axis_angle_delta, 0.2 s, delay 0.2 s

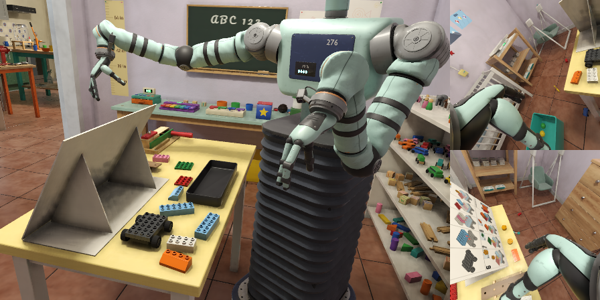R 434 -583 289, -25 55 -80, 82 -32 -48, 81, tips 13 -10 103, 18 89 104, 3 90 105. L 470 173 244, 0 0 -100, -100 0 0, 81, tips 13 10 103, 18 -89 104, 3 -90 105. Base. Camera 930 404 457, -70 -63 -33, -68 73 5

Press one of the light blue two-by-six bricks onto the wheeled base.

right position: 0.1 -0.1 -0.1; rotation: 0.73 0.68 -0.05 0.1; thumb: 0.0 0.0 0.0; index: 0.0 0.0 0.0; middle: 0.0 0.0 0.0
left position: 0.0 -0.1 0.0
base: 1.2 -0.8 2.5
